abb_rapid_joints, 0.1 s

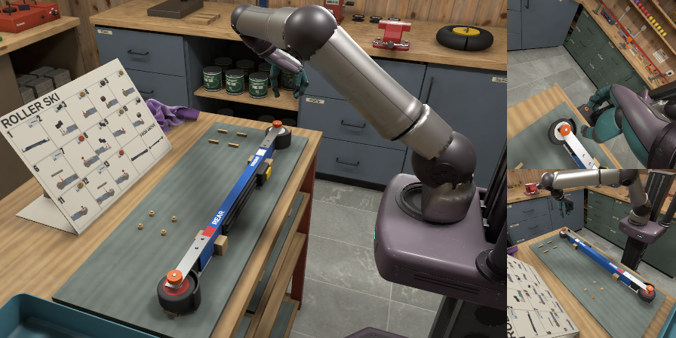R joints 0 52 -55 66 6 94 111, 461 -318 184, -1 0 -100, -93 -36 1, 38, tips 15 20 125, 23 73 125, 6 74 125, -10 40 66, -21 39 60. Torso joints 680. Base. Camera 176 784 676, 27 -79 -55, -94 -33 1
MoveAbsJ [-0.2,52.3,-55.4,66.1,6.2,93.8,111.1], vmax, fine, tool0;
g_MoveTo 37.8;
Set_thumb [14.7,20.5,124.7];
Set_index [23.5,73.2,125.1];
Set_middle [6.5,73.5,125.4];
Set_ring [-9.8,40.3,66.1];
Set_little [-21.4,39.0,59.7];
Set_torso [679.9];
Set_base [0.0,0.0,0.0];

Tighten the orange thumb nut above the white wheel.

Stop;
